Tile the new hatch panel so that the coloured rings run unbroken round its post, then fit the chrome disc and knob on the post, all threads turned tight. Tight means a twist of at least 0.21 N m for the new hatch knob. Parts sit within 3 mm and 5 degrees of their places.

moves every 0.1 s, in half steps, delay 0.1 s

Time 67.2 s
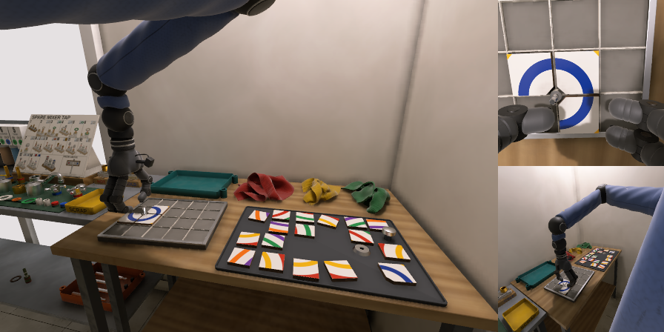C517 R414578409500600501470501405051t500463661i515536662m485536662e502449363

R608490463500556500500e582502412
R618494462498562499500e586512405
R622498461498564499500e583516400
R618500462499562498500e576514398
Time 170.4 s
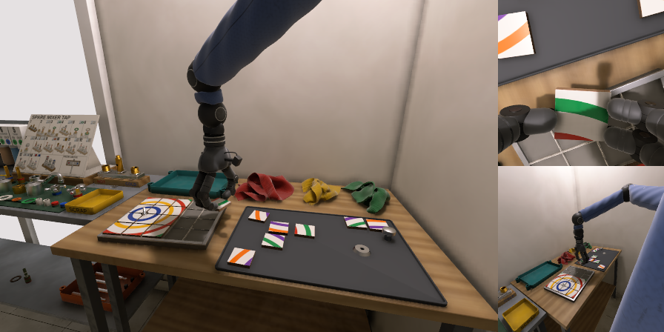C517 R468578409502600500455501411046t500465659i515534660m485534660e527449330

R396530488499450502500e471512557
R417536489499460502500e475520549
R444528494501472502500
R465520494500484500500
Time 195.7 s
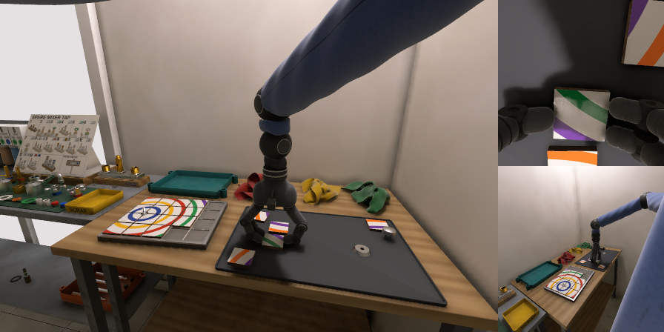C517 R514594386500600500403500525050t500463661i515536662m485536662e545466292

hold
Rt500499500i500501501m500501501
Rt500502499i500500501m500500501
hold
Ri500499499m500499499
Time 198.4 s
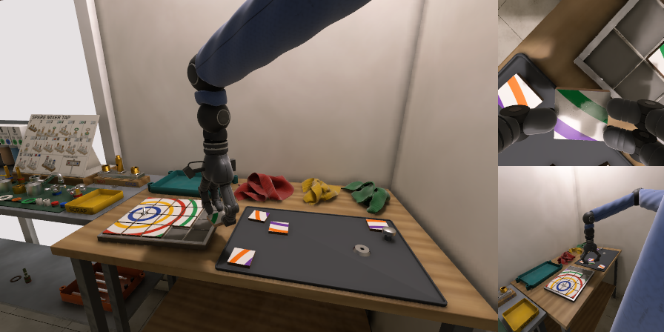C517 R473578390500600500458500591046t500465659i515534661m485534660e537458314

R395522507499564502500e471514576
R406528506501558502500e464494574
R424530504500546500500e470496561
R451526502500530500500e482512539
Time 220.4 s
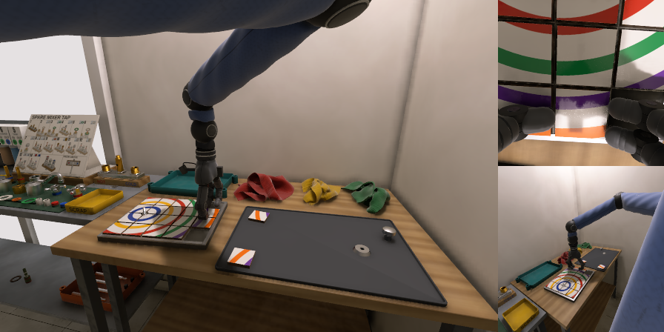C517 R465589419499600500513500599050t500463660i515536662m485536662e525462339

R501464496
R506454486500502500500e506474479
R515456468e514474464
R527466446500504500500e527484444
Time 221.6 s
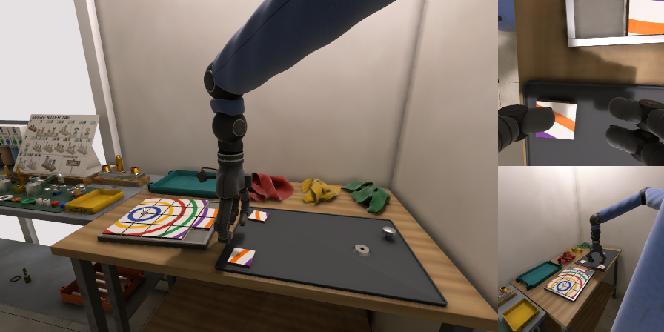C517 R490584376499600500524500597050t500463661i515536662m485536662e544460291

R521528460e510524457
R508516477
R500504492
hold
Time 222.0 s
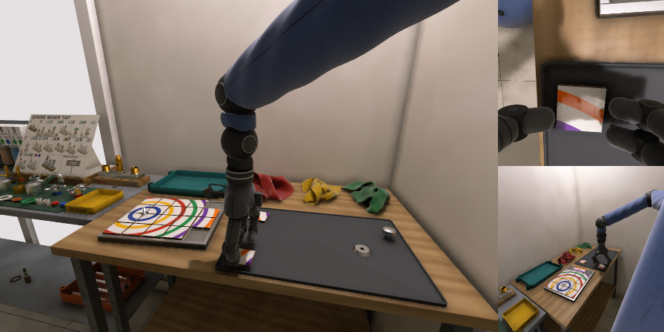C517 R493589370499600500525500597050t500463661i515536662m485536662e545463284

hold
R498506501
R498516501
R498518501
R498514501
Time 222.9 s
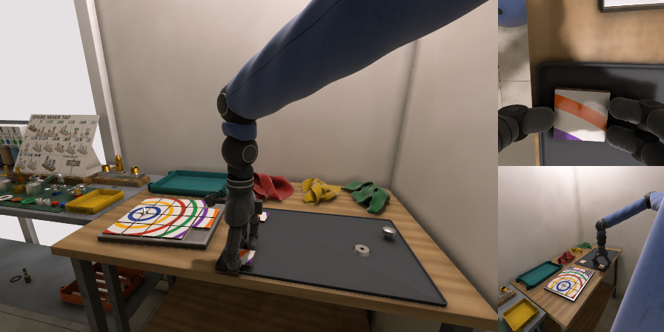C517 R493594370499600500525500597050t500463661i515536662m485536662e546466285

hold
Rt500505498i500495498m500495498
hold
Rm500495498
Rt500499500i500501500m500501500
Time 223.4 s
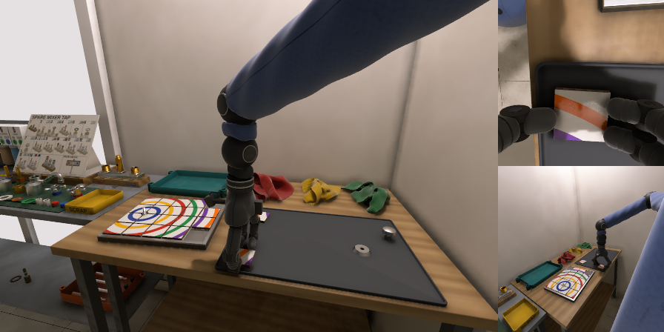C517 R493594370499600500525500597046t500465660i515533661m485533661e546466285

Rt500501499i500499500m500500501
Rt500502499
Rt500503498i500498498m500498498
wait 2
R496492499t500504498i500497499m500497499
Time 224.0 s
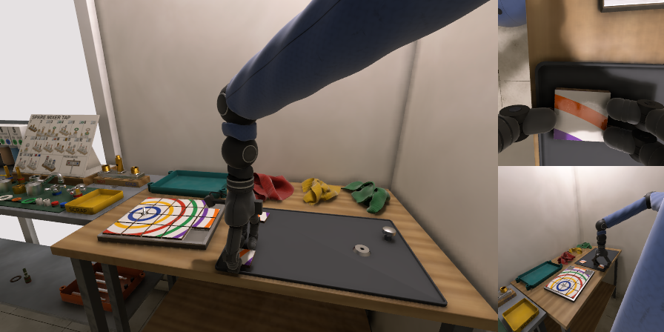C517 R493594370499600500525500597046t500465659i515534660m485533660e546466285

R496484499
R498464501t500505498i500496499m500496499
R496448501500496500500e495472491
R490446503498484501500
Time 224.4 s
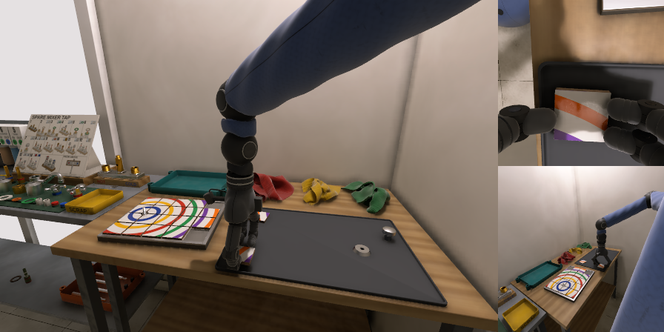C517 R493589370499600500525500597046t500465659i515534660m485534660e545462284

R487452506498470499500
R482464510499454498500
R477478513500440500500
R473488514500430500500e493488525
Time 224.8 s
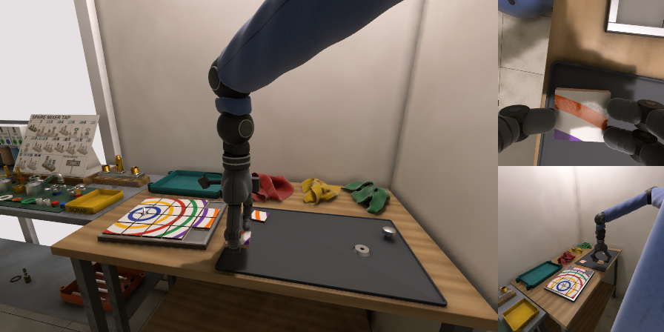C517 R490580372500600500498500600046t500465659i515534660m485534660e544458287

R474494516500426500500e490486530
R472496517500424500500e490488530
R471498515500422500500e490490530
R469496516500422500500
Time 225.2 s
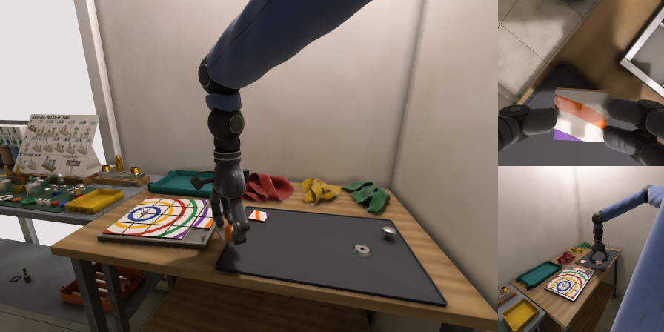C517 R485580375500600499445500584046t500465659i515534660m485534660e542454294

R469496516500422500500
R469498516500422500500
R471498515500422500500e490490528
R472498517500420500500e490488528
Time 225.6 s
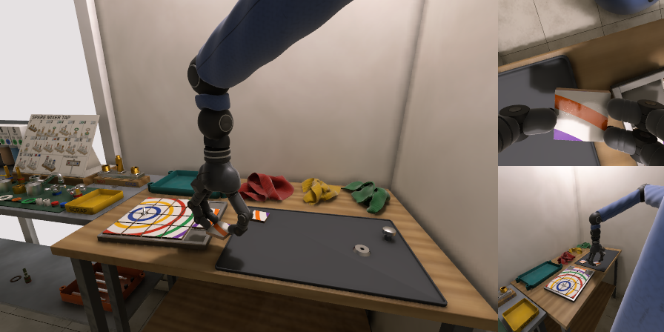C517 R479580379500600499408500539046t500465659i515534660m485534660e539452302

R472496517500420500500e490490528
R471496515500422500500e491494526
R471496515500422500500e489492526
R469498516500422500500e488492529
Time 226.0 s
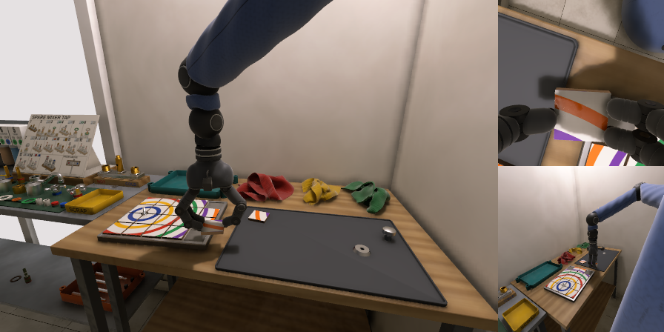C517 R473580382500600499402500481046t500465659i515534660m485534660e536449309

R470498517502422499500e489494526
R472498517502422499500e487492527
R471498515500422500500e487492527
R471504515500422500500e486496529
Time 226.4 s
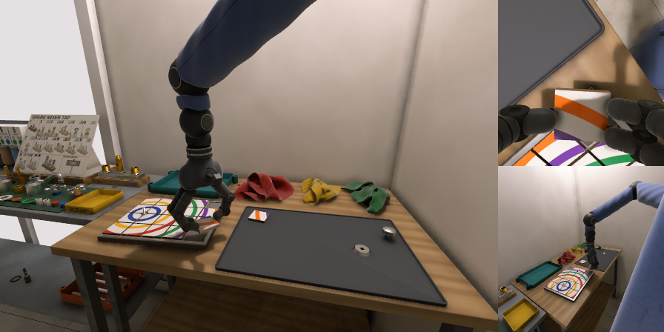C517 R468580386501600500429501430046t500465659i515534660m485534660e533446316

R473514514500426500500e488504531
R477522513500436500500e492510528
R480524510501448502500e492514523
R485520507500464500500e498514515
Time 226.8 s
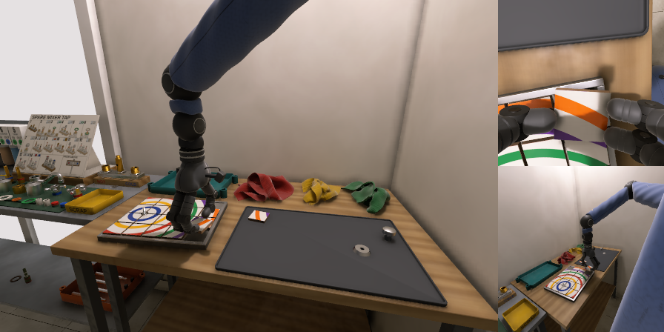C517 R463584389500600500473500404046t500465659i515534660m485534660e530447323

R490514503502480499500e497514511
R494506502502490499500
R496500501
hold
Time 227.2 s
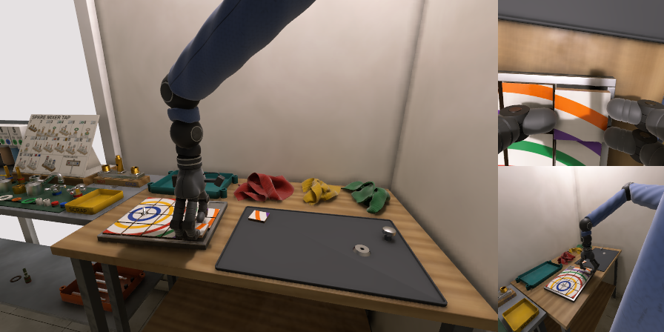C517 R461587390500600500487501401046t500465659i515534660m485534660e530448325

hold
R498502499500500500500
R499508498
R499510498
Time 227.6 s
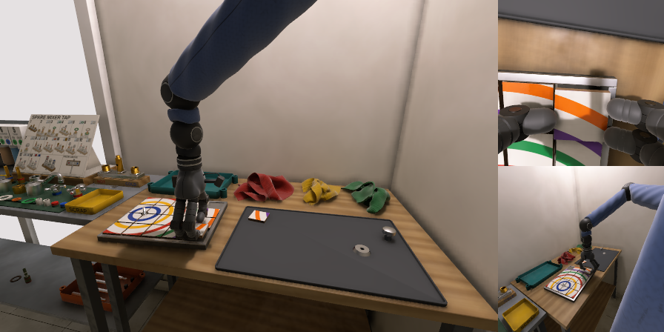C517 R461588390500600501487501401046t500465659i515534660m485534660e530449325

R498508499
R498506499
R498502501
R498500501
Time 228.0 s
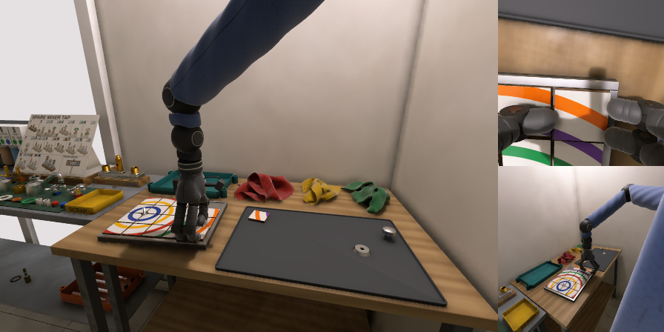C517 R461590390500600500487501401046t500465659i515534660m485534660e530451325

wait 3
Rt500503499i500498499m500498499
R498496499t500499500i500499500m500499500
Rt500499501i500502501m500502501
R498494499
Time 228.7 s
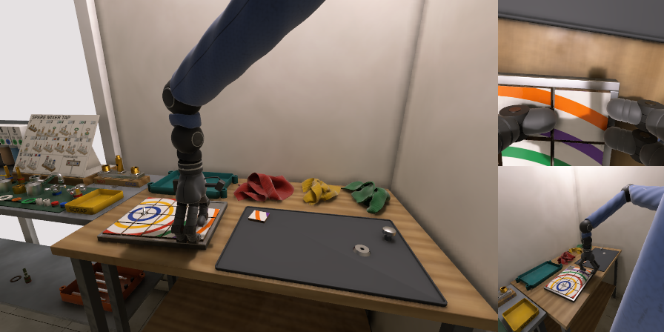C517 R461590390500600501487501401046t500465659i515534660m485534660e530451325

R498492499t500499501i500502502m500502502
R496490501t500499501
R498482501t500499501
R501466502
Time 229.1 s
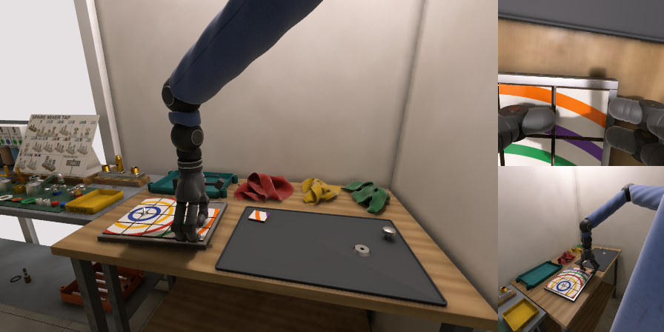C517 R461588390500600501487501401050t500463660i515536662m485536662e530449325

R511456507500502500500
R525456520500504500500
R545468532498508501500e503484482
R566478545500512500500e502490485
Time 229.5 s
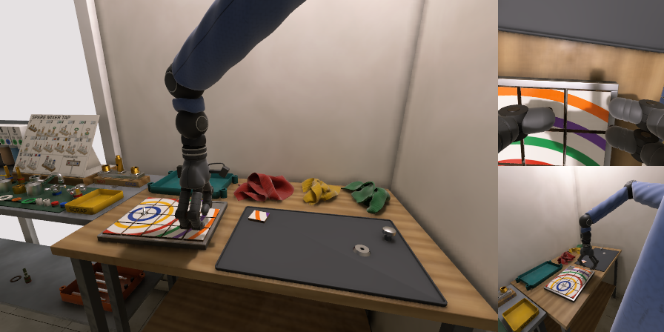C517 R467580394500600500484500401050t500463661i515536662m485536662e530445321

R582486557499514498500
R590494563499514498500
R596504567500516500500
R593516566502516499500e502522512
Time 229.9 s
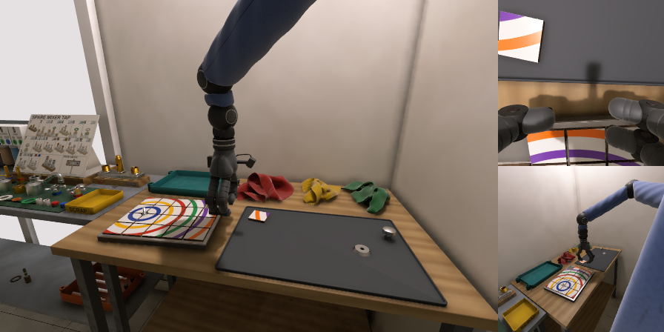C517 R487579407499600499473499404050t500463661i515536662m485536662e531446320

R585526560501514498500
R571534549501512498500
R555536536501510498500
R532528524503506497500
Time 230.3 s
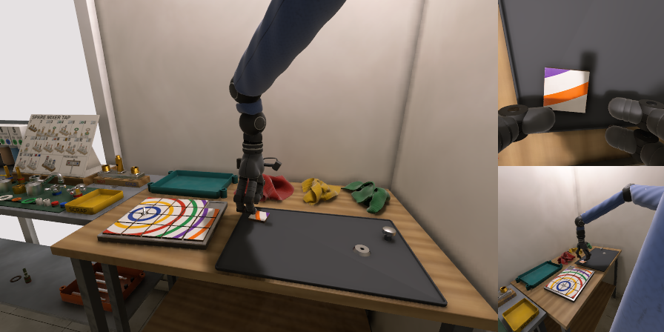C517 R503586418499600499464499407050t500463661i515536662m485536662e531452324

R514516512
R503504503501502498500
R498498501
hold
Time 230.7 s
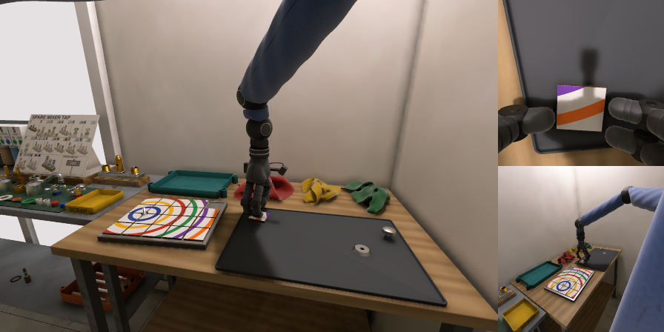C517 R505589420500600500462500407050t500463661i515536662m485536662e531454325

hold
R498508501
R496516501
R496518501
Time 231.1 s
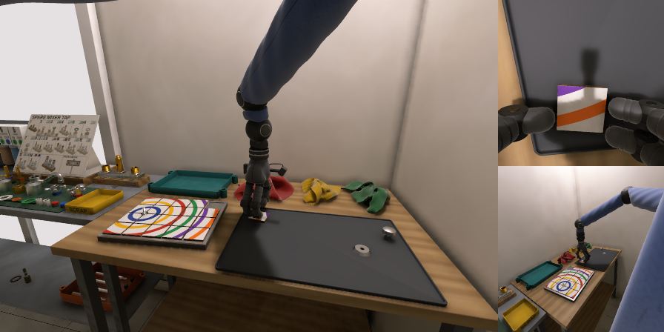C517 R505591420501600500462500407050t500463661i515536662m485536662e531455326

R496514499
R498510499
R498504499
R498500499
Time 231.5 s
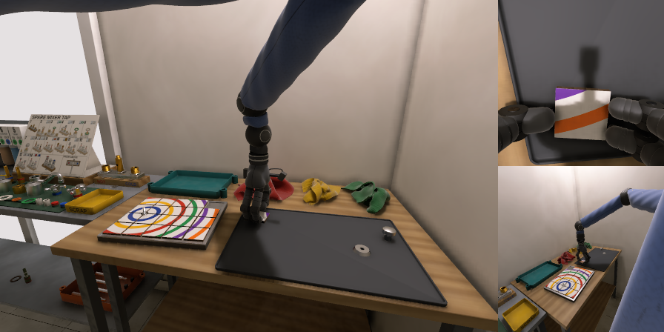C517 R505594420501600500462500407050t500463661i515536662m485536662e531457326

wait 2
Rt500504498i500496498m500496498
Rt500505498i500495498m500495498
hold
Rt500499500i500501501m500501501
Rt500502499i500499500m500500501
hold
Rm500499499
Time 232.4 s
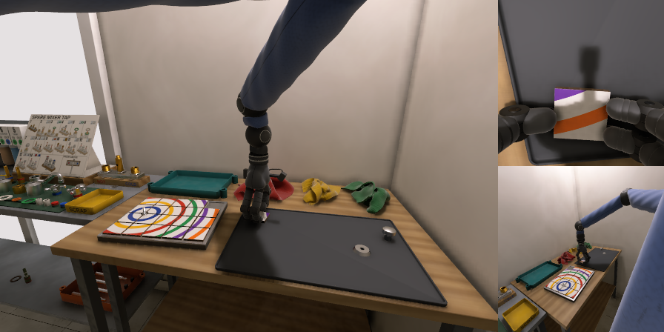C517 R505594420501600500462500407046t500465659i515533661m485533660e531457326

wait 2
Rt500503498i500498499m500498499
R498496499
R498494499
R498492501e499498502
R498488501t500504499i500497499m500497499e497492503
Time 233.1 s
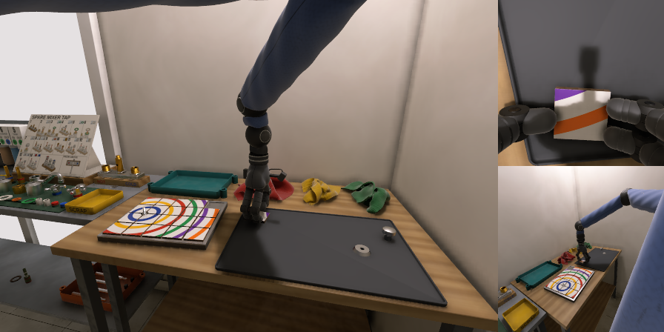C517 R505594420501600500462500407046t500465659i515533660m485533660e531456326

R498482501
R496466499500502500500t500505498i500496498m500496498
R496450499500506500500
R490446501500516500500
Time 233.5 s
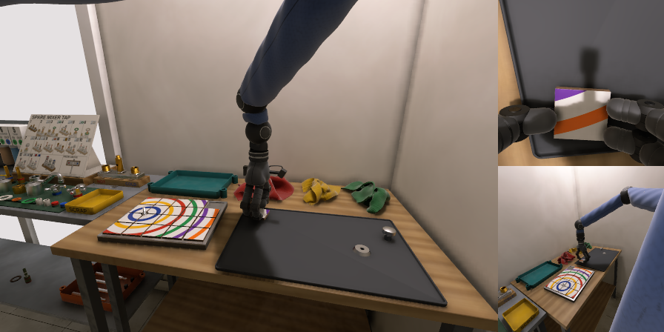C517 R505588420500600500461500408046t500465659i515533660m485533660e531452325

R483454505500530500500
R473466508500550500500
R466478512500564500500e494510516
R464490513498574501500e494514521
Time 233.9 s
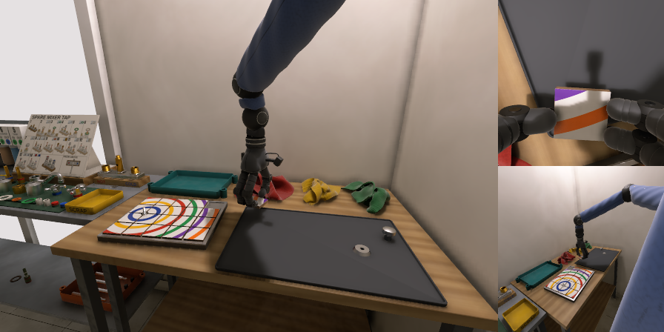C517 R501580421501600501437501422046t500465659i515533660m485533660e530451325

R460494514498582501500
R460496512500584500500
R458498513500584500500
R460498512500584500500e494526523
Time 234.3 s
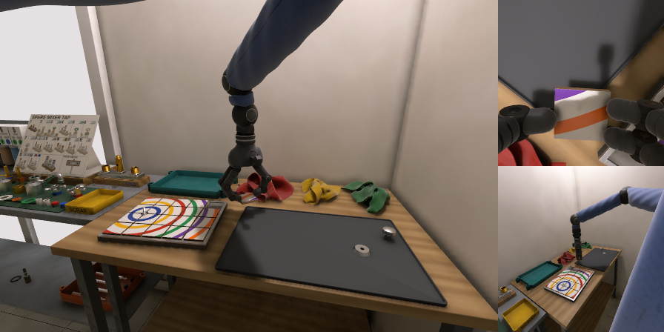C517 R493579424500600500404500472046t500465659i515533660m485533660e529456330

R458498515500584500500e492520523
R458496515500586500500e491524526
R458496515500586500500e494530523
R460498512500584500500e492528523
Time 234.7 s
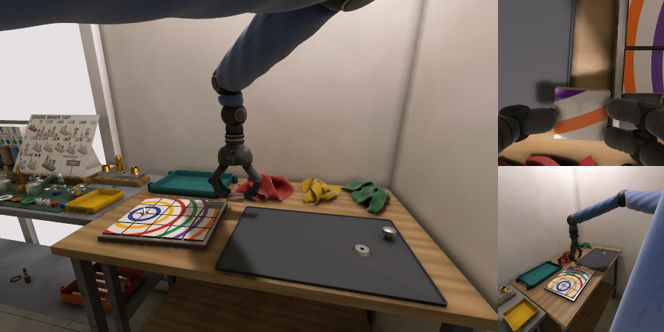C517 R485579428500600499406500535046t500465659i515533660m485533660e528461335

R458498515500582500500e489516524
R458496515500582500500e483494526
R460498512500582500500e481490527
R460504512500580500500e479486527
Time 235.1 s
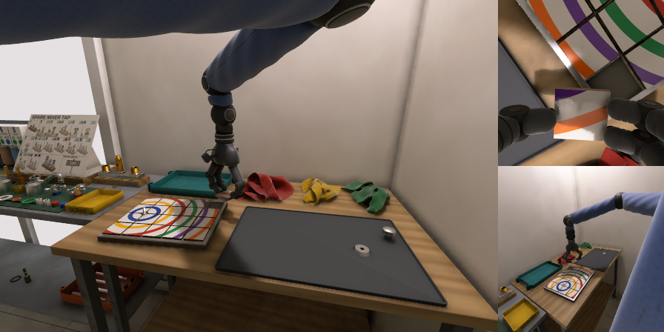C517 R477580431500600499444501583046t500465659i515533660m485533660e524460340

R462514513501580502500e480500529
R466522512500572500500e481498527
R471528509500558500500e484504524
R481520506502540499500e492510515
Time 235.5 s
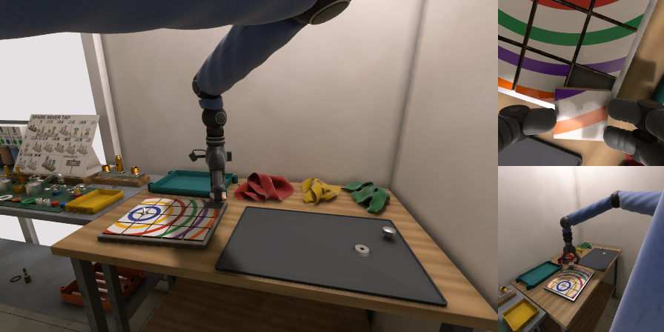C517 R469584433500600499496501600046t500465659i515533660m485533660e519459346

R486516502502524499500
R492506500500512500500
hold
hold
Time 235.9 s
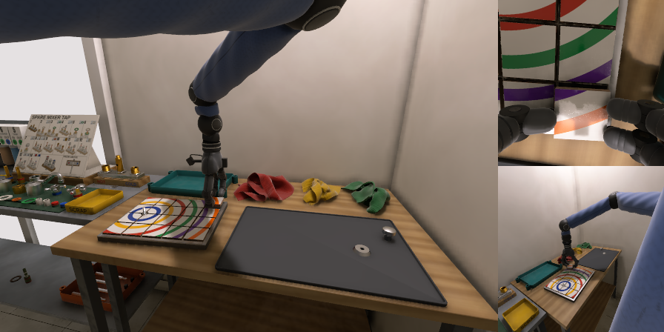C517 R467587434500600499513501599046t500465659i515533660m485533660e519461348

R498498499
hold
hold
R498504499
R498510499502502499500
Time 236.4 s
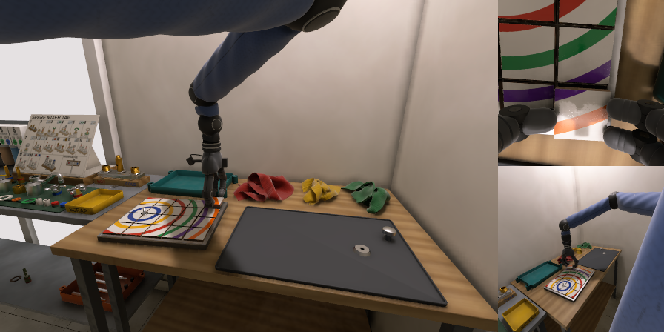C517 R467588434500600499512501599046t500465659i515533660m485533660e519461348

R498512501
R498508501
R498504499
R498502499
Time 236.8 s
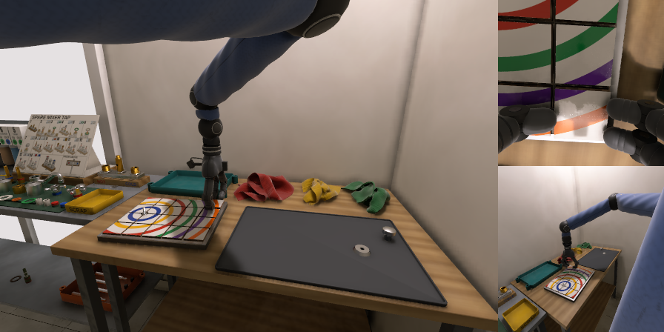C517 R467590434500600500513500599046t500465659i515533660m485533660e520463348

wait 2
Rt500504498i500497499m500497499
Rt500501500i500499500m500499500
R498496501500500500500t500499501i500501500m500501500
Rt500499502i500502501m500502501
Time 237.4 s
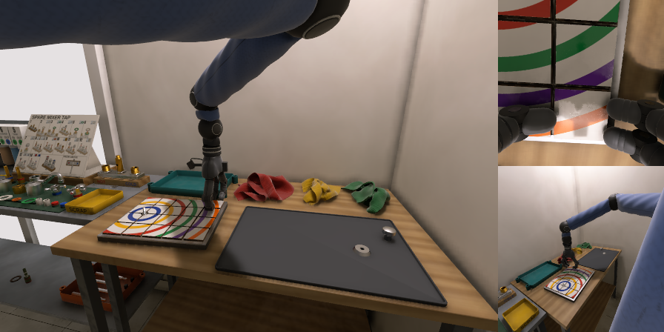C517 R467590434499600500513500599046t500465659i515533660m485533660e520463348

R498494499
R498492499t500499500i500502502m500502502
R498486499t500499501
R499468498
